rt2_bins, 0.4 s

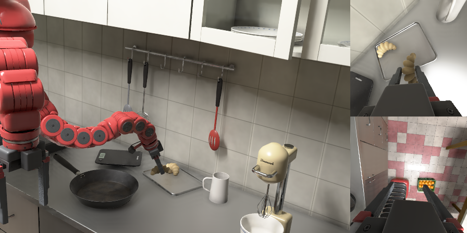R 655 -168 414, 0 0 -100, 0 -100 0, 80. L 353 704 91, 7 45 -89, 81 -55 -22, 37. Camera 1282 -584 862, -53 78 -32, 81 58 7

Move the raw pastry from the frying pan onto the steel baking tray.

0 128 128 128 128 128 128 0 147 157 112 127 127 105 140
